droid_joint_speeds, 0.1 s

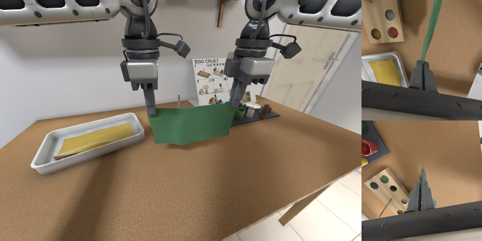R joints 134 43 -107 97 -62 96 -40, 426 -199 188, 9 0 -100, -100 -3 -9, 2. L joints 125 17 -95 87 -61 96 -19, 418 30 187, 8 0 -100, -100 -3 -8, 2. Torso joints 229. Base. Head -7 31. Camera 129 -11 325, 85 -10 -52, -12 -99 0

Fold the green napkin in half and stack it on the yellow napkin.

[0.00, 0.00, 0.00, 0.00, 0.00, 0.00, 0.00, 0.97, 0.00, 0.00, 0.00, 0.00, 0.00, 0.00, 0.00, 0.97, 0.000, 0.000, 0.000, 0.00, 0.00, 0.00]
